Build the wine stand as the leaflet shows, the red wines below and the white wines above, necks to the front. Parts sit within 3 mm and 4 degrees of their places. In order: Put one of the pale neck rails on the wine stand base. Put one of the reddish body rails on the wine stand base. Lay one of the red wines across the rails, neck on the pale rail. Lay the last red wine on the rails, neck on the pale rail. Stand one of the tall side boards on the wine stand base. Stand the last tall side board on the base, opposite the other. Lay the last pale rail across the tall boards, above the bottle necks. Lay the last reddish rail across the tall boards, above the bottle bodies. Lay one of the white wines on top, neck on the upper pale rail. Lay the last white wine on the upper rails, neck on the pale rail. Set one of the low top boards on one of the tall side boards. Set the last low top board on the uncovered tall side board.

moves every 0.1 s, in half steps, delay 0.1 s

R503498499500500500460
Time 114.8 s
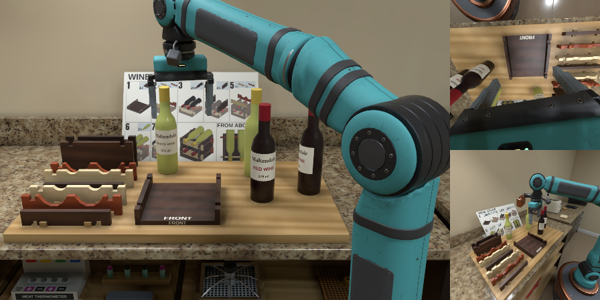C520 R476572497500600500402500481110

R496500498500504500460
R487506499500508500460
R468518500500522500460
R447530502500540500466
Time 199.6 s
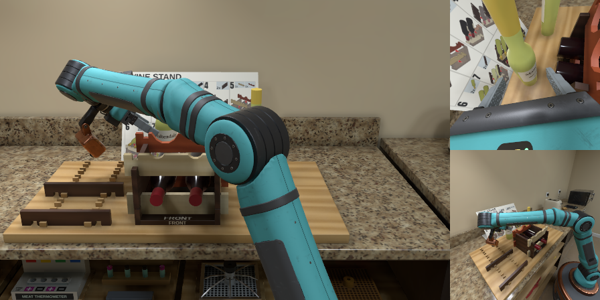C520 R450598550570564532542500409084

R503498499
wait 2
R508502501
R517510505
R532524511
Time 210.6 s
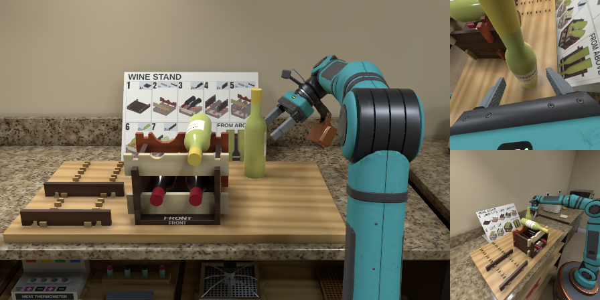C520 R527601550426564480474500596084

R445546481501502498500
R456536486
R468526489
R482512492
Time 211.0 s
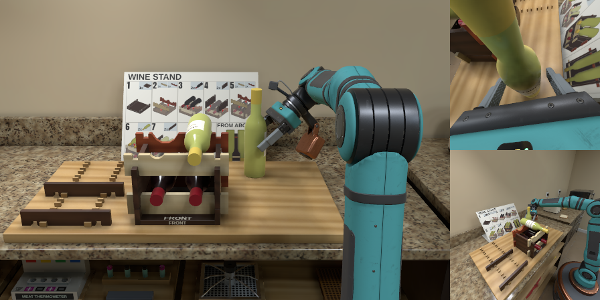C520 R519608548426564480474500597084

R491504496500500500460
R497500497500500500460
R499498497500500500460
R499498497500500500460
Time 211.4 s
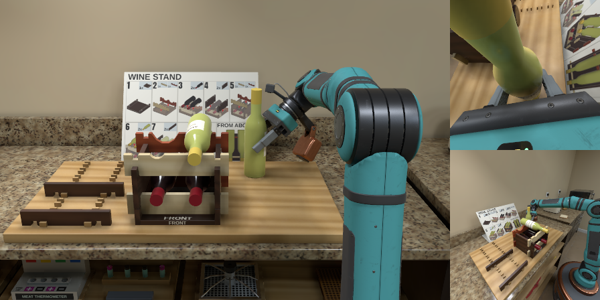C520 R518609547426564480474500597059

R499496497502500501490
R499486497502500501490
R499470497502498501490
R499440497504496495500
R500410496506492490500
R495382491514484478500
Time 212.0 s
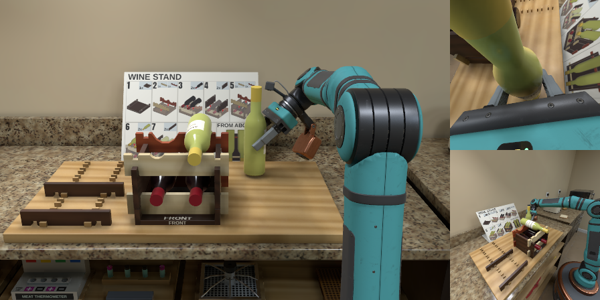C520 R517606547426565480474500596059

R486370486523474466500
R473376476532466455500
R459392468539460449500
R445410460544456447500
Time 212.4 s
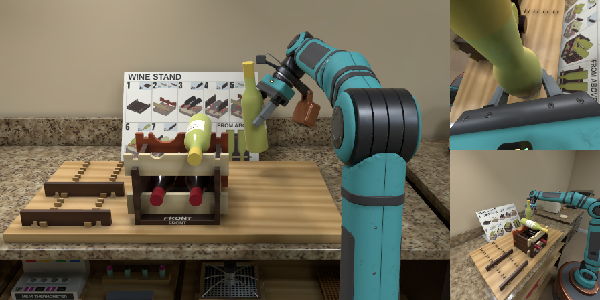C520 R516588546441578480462495592059

R436424456547452448500
R426436450550452452500
R421442445551450454500
R412448442553450457500
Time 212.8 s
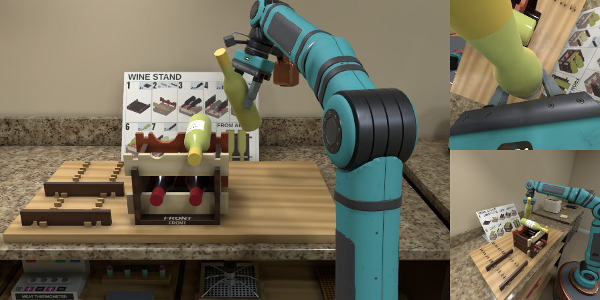C520 R507576540470595490438489578059

R406452439554450459500
R401460437555450462500
R398464434553450466500
R395474430554450468500
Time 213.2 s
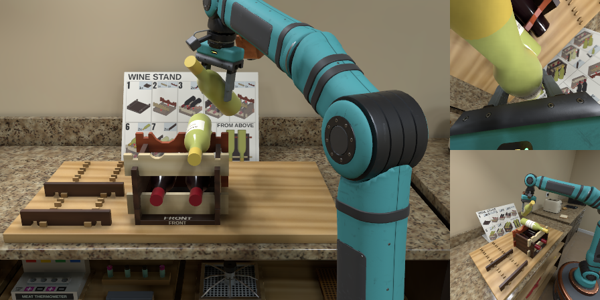C520 R493570531493599514417486554059

R390486431553450470500
R392506431553450472500
R399528436550452473500
R416556448543458479500
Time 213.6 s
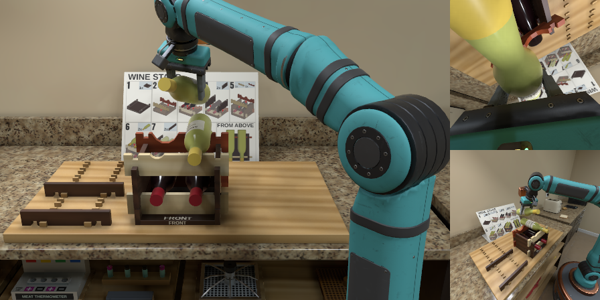C520 R476567520503591542404491525059

R437576459537464485500
R461584473525474491500
R481578483516484494500
R494560493508492497500
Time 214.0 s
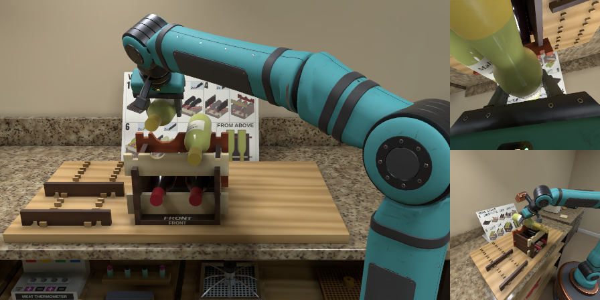C520 R464578513501579562400498503059

R501540498
R503520499
R503506497
hold
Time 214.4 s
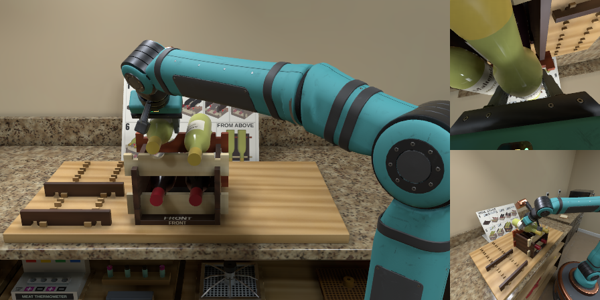C520 R463586513500577564400500500059

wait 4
R505494498
R507494499
hold
hold
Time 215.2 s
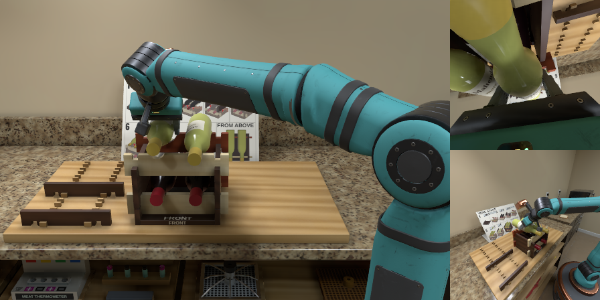C520 R463587513500577564400500500059

hold
hold
R501502498502500501500
R503510499
R503520497503500499500
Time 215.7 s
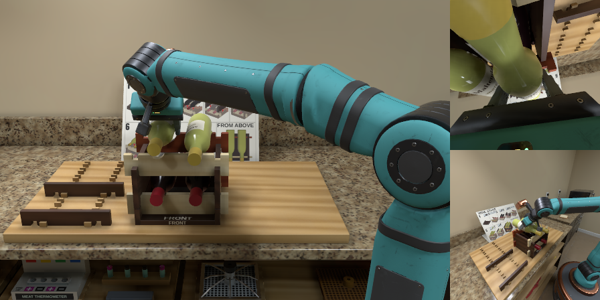C520 R463587513500577564400500500059

R503522497
R503520497
R503514499502500501500
R503508497
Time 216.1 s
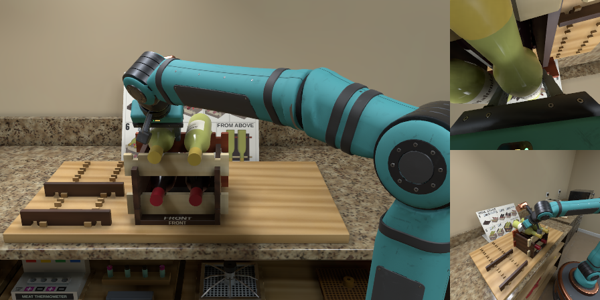C520 R463591513500576565400500500059

hold
hold
hold
R501502498500500500510
R501500498500500500508
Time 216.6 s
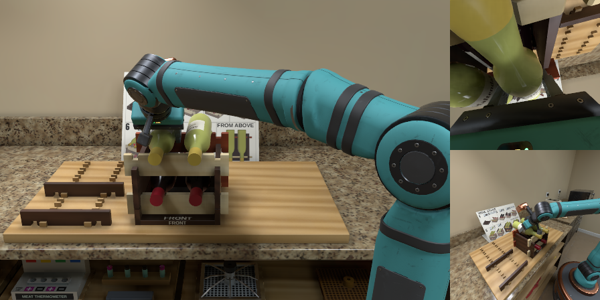C520 R463592513500576565400500500059

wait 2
R503496499
R503494497
R502488490
R502476479
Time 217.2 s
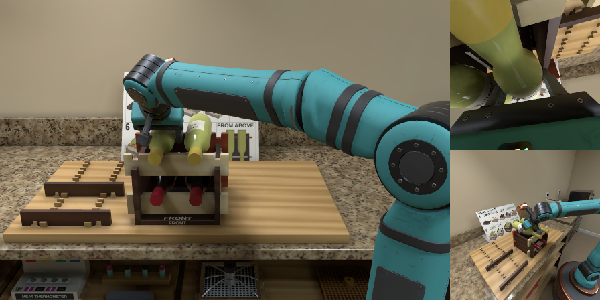C520 R463592513500576565400500500067

R501452457499498497500
R499430439498494495500
R488418430489482485500
R476420434481468473500
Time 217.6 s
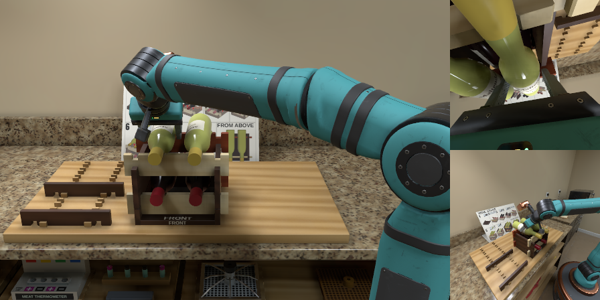C520 R463587508500576565400501499067

R455442453470452462500
R439466475466440458500
R426494495462430456500
R420516510460426460464
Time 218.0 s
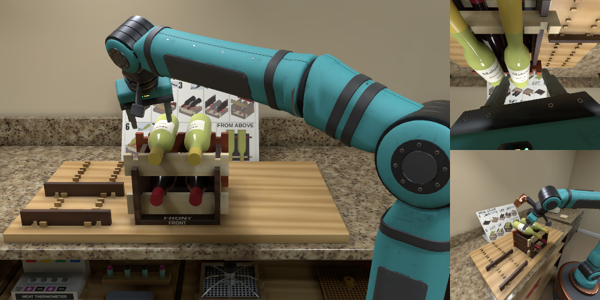C520 R457577500501584555404516477067

R416538519461424464500
R415554528461422469500
R416568535461420473500
R417580539462420478500
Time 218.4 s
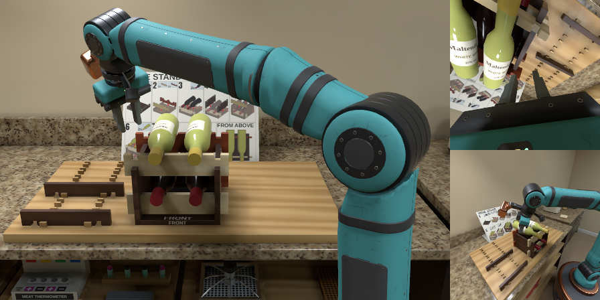C520 R444581502502593536427526437031

R418592542462420482500
R422602541464422487500
R429606540466428493500
R440606536469436496500
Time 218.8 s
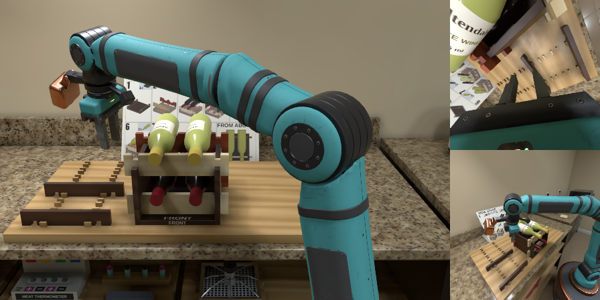C520 R431595509502599517465516408031

R454596527477448499500
R471582518482462501500
R485562509490478502500
R495542502
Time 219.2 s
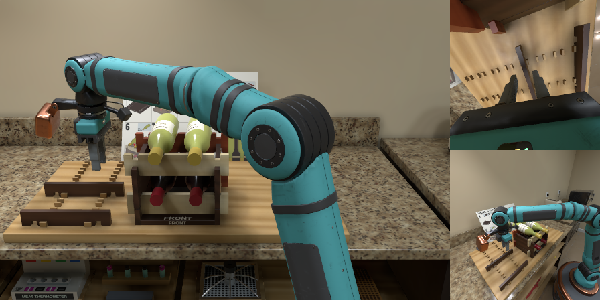C520 R422611514501600502496502400031

R500524500
hold
R503500499500500500500
hold
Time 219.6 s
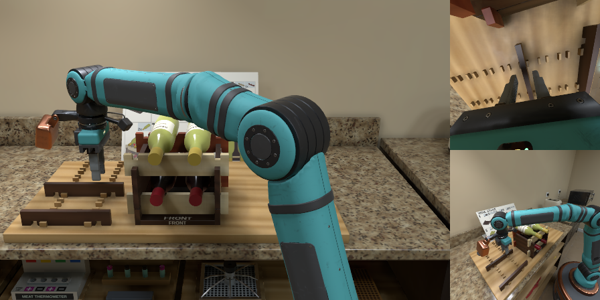C520 R421617514500600500500500400031

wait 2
R501506498
R501516498
R501532498
R501544498
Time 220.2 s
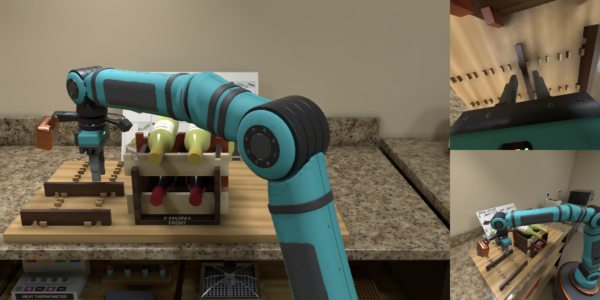C520 R421618514500600500500500400031

R503544497
R503534499
R503518499
R503506499500500500468
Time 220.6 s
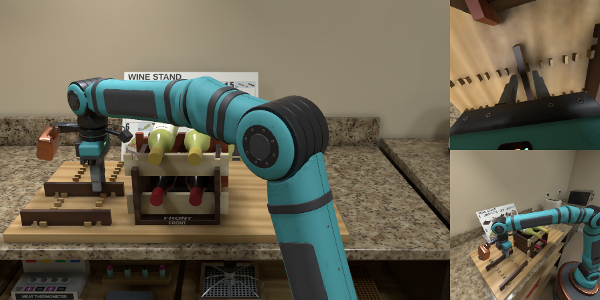C520 R421625514500600500500500400031

hold
hold
hold
hold
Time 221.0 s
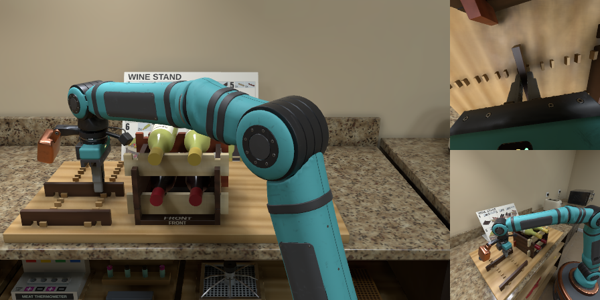C520 R421626514500600500500500400011

R503484499
R503468497500502500500
R505438498500510500500
R509410495500522500500
R519382491499542502500
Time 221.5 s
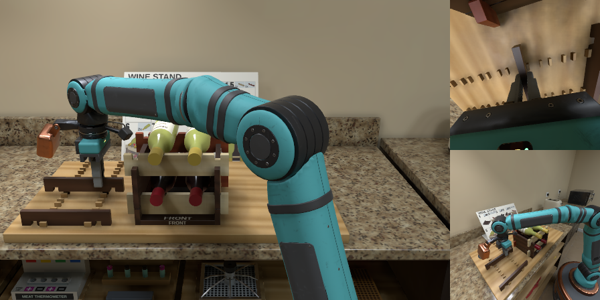C520 R421621514500600500498500400011

R533366483500560500500
R547364476500574500500
R554370468500582500500
R561382463500586500500
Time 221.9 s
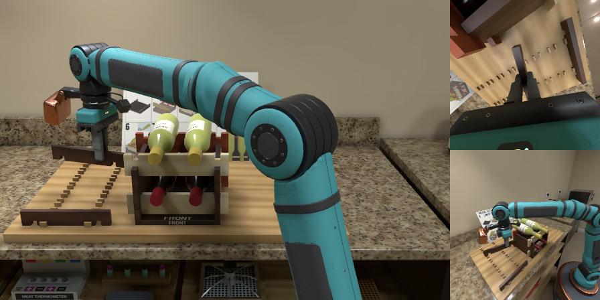C520 R426602512500600500466500406011

R565392458500586500500
R569406453500588500500
R572420447500588500500
R573438444500590500500
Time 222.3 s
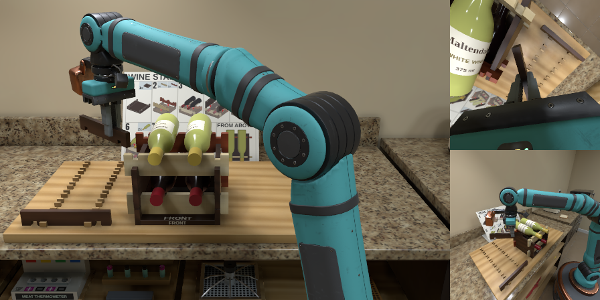C520 R436585506499600500427499432011

R572452441501588498500
R567474443501584498500
R558494448501574498500
R543516459500562500500
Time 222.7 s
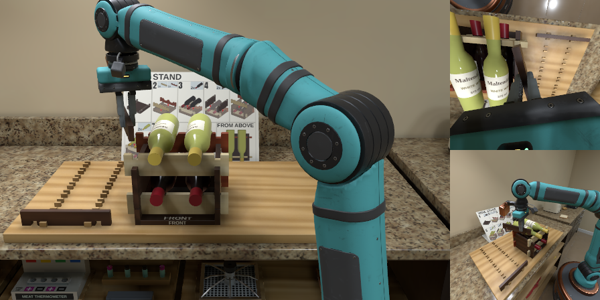C520 R446578497500600500403500474011

R531530472500546500500
R518534484500530500500
R509530493
R504518495
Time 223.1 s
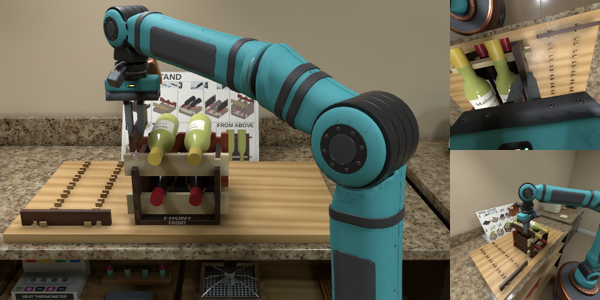C520 R451583493500600500400500499011

hold
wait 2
R503498499
R503502499
R503506499500498500500
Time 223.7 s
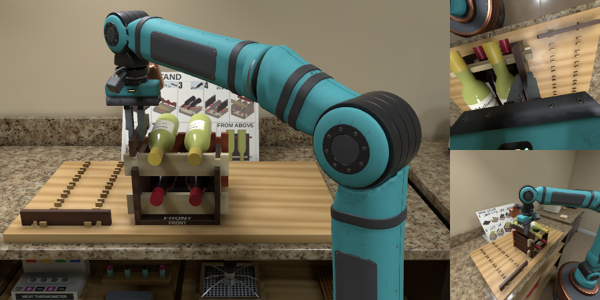C520 R451585492500600500400500500011

R503510499
R503512499
R503514499
R503514497
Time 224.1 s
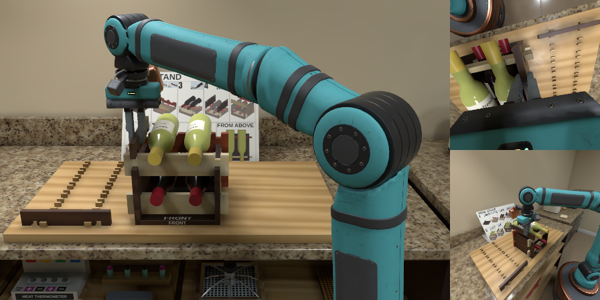C520 R451587492500600500400500499011

R503514497
R503514499
R503512499
R503512499
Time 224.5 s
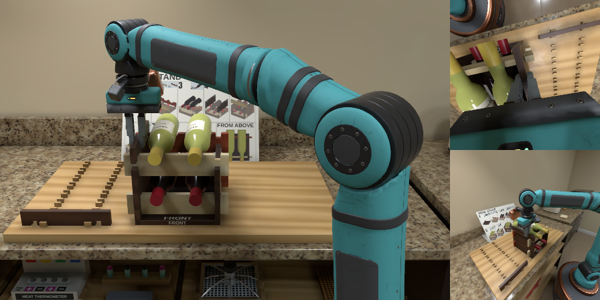C520 R451589492500600500400500499011

R503512499
R503512499
hold
R503504499
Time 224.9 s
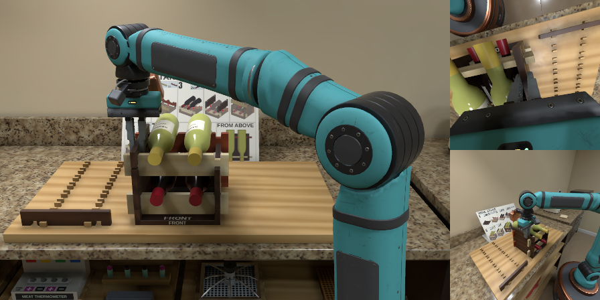C520 R451592492500600500400500499011

hold
R503500499502500501500
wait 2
R501500498502500501510
R501500498502500501506
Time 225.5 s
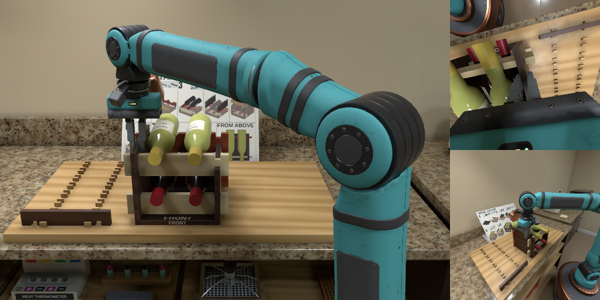C520 R451592492500600500400500499013

hold
R503494497
hold
R503492499
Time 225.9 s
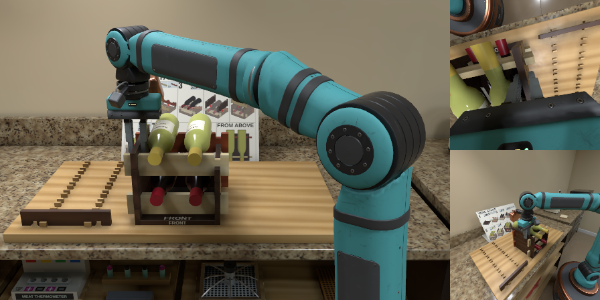C520 R451592492500600500400500499017

R503484499
R503472499
R501452498500494500500
R497438497500486500500
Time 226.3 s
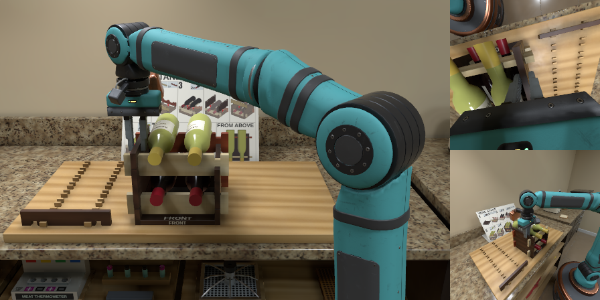C520 R451590492500600500400500499017

R481442494500468500500
R464462492500448500500
R444492488500430500500
R433518485500418500500
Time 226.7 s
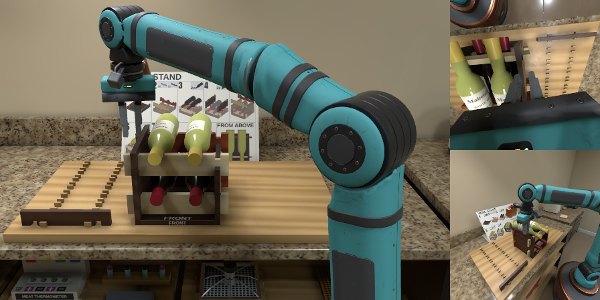C520 R448582492500600501402500481017

R427540478500410500500
R426556474500408500515
R428568470500408500500
R434574466500408500500
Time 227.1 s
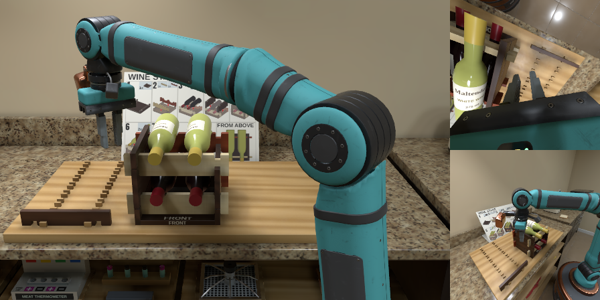C520 R436589489500600500422500437030

R439582464500408500500
R446586463499410502500
R456586460499416502500
R463580463499424502500
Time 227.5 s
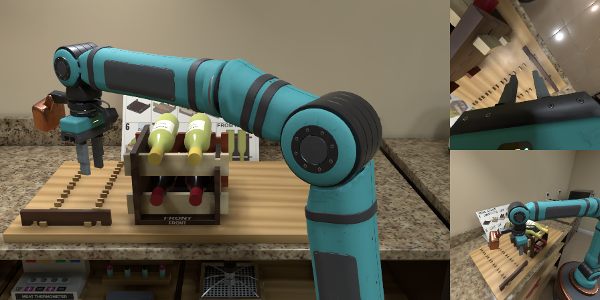C520 R426602484500600501462501408032

R474570468499436502500
R483560473500450500500
R492546482500468500500
R498534490
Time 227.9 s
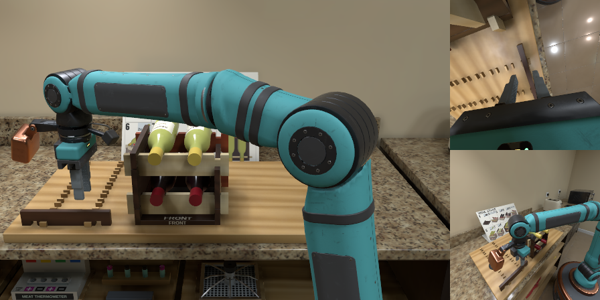C520 R421614479500600500496500400032

R502520496
hold
hold
hold
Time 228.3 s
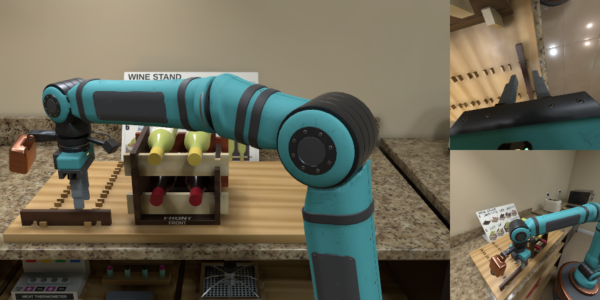C520 R421617478500600500501500400032

hold
R501506498
R501516498499502502500
R501532498
R503544499
R503544497
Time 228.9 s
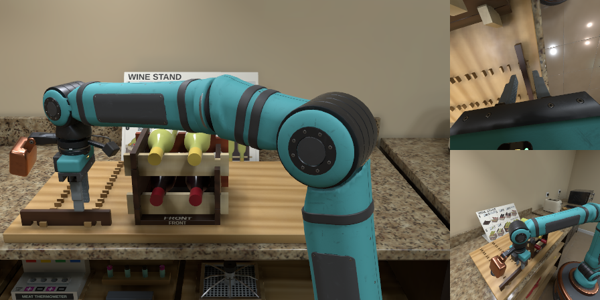C520 R421620478500600500500500400032

R503534497
R503518497
R503508499500500500468
hold
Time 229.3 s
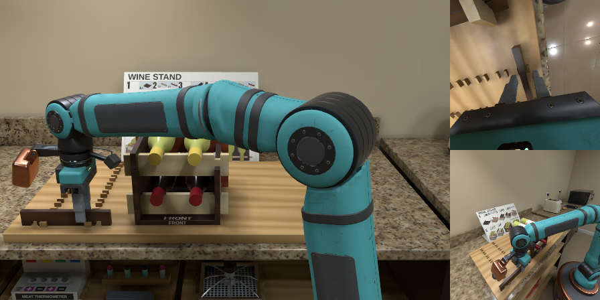C520 R421626478500600500500500400032

hold
hold
R501496498
R501484498
R503468499
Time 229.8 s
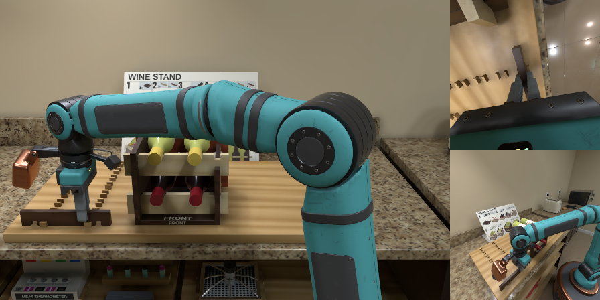C520 R421626478500600500500500400011

R505438498500502500500
R511408494500506500500
R528382485500516500500
R549364475500524500500
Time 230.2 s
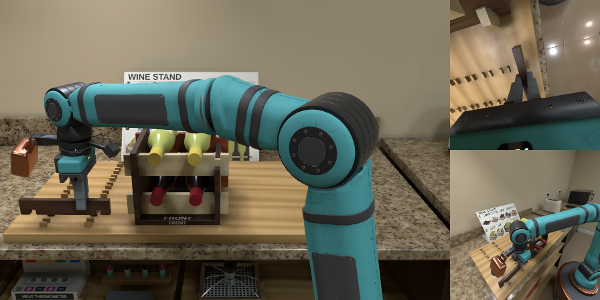C520 R421617478500600500498500400011

R575362464500534500500
R595368459500538500500
R612380455500542500500
R622390457500546500500
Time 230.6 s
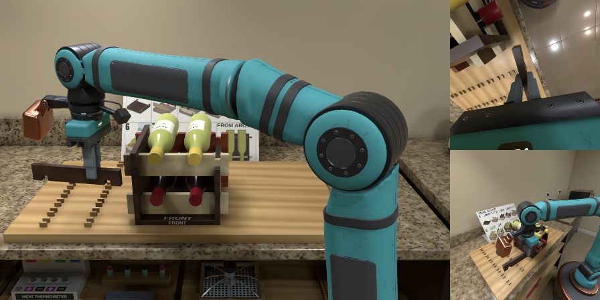C520 R433596473500600500480500402011

R632400459500550500500
R637408466500554500500
R643416475500558500500
R646424483501562498500
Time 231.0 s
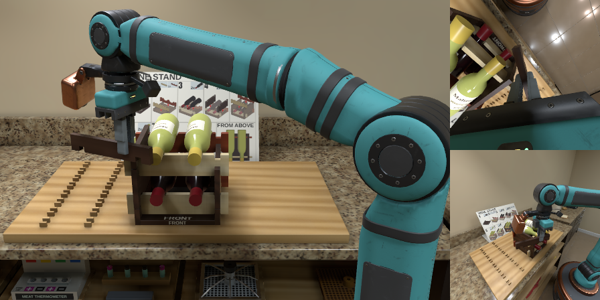C520 R453581467499600500454499411011

R648434499501566498500
R648446514501572498500
R639460536501576498500
R628476557501580498500
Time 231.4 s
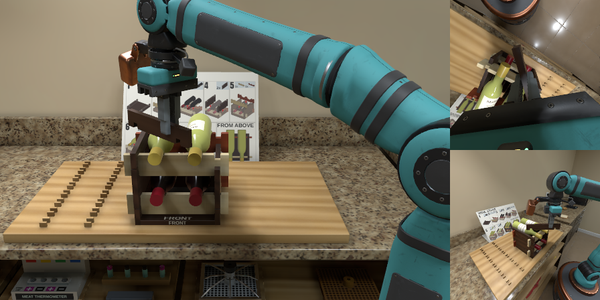C520 R476571467499600500425499434011

R609498582501580498500
R589518600501580498500
R562540606501574498500
R540556601501564498500
